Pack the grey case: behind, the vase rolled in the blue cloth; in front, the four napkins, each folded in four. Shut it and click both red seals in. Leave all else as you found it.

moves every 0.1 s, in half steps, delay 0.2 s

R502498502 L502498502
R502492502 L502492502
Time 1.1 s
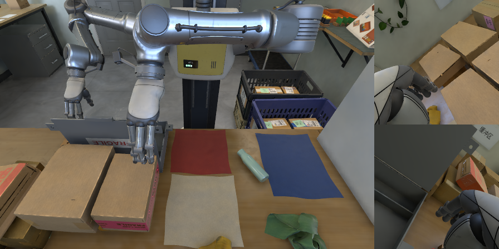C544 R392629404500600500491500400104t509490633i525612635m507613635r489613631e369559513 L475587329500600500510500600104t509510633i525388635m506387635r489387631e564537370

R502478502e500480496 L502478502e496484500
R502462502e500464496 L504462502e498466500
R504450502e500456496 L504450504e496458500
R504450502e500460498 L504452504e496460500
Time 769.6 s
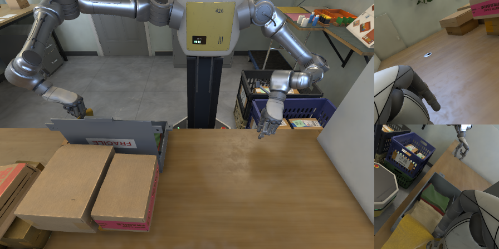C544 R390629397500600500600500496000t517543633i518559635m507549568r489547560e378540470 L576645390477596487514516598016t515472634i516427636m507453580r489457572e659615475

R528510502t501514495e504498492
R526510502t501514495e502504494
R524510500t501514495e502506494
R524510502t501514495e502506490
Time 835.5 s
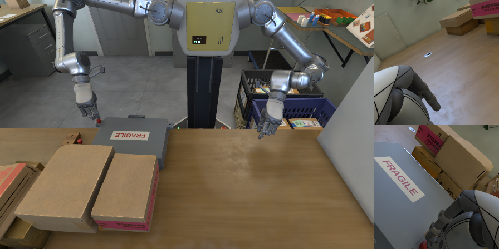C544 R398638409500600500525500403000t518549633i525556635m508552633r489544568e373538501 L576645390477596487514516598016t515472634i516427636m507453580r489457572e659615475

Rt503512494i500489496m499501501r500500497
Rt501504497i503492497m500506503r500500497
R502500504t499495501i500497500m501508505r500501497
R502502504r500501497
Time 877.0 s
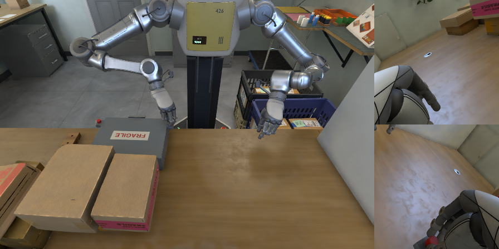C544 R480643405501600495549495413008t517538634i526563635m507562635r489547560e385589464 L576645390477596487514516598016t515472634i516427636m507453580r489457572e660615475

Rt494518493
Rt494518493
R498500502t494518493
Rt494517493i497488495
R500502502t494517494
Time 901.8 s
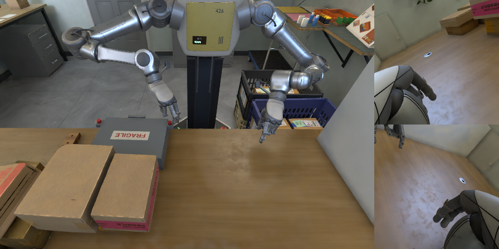C544 R481627400500600499559500419083t511502634i526601636m507600635r489543571e385573455 L576646390477596487514516598057t510499634i516399636m507453580r489457572e659615475

R508452478500498500500m500507500
R508456482500498500500
R506462484500496500500 Li500499500
R504470488
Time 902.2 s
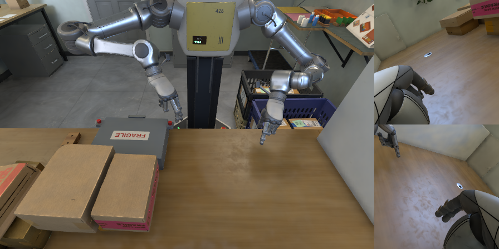C544 R483617395500600500561500421104t509490633i526612635m507612635r489543571e386566451 L576646390477596487514516598073t509510633i517389635m507453580r489457572e660615475

R504476492498498500500
R502482496498496500500
R502486498
hold
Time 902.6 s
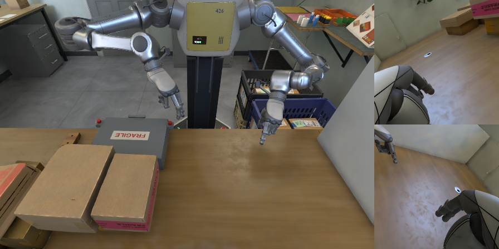C544 R484611392500600499563499423104t509490633i526612635m507612635r489543571e387563449 L576646390477596487514516598073t509510633i517388634m507453580r489457572e660615475

hold
hold
hold
hold
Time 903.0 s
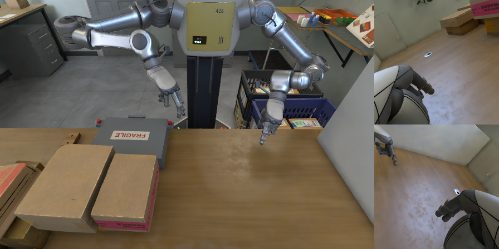C544 R484610392500600499564499423104t509490633i526612635m507612635r489543571e387562449 L576646390477596487514516598073t509510633i517388634m507453580r489457572e660615475

hold
hold
hold
hold
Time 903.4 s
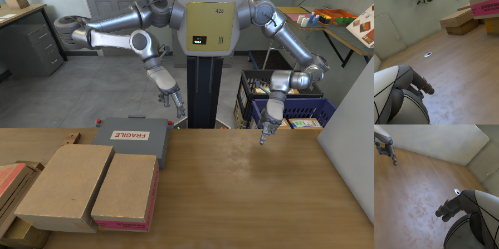C544 R484610392500600499564499423104t509490633i526612635m507612635r489543571e387562449 L576646390477596487514516598073t509510633i517388634m507453580r489457572e660615475

hold
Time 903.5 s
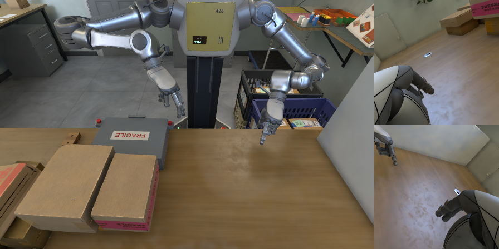C544 R484610392500600499564499423104t509490633i526612635m507612635r489543571e387562449 L576646390477596487514516598073t509510633i517388634m507453580r489457572e660615475

hold
hold
hold
hold
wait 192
done
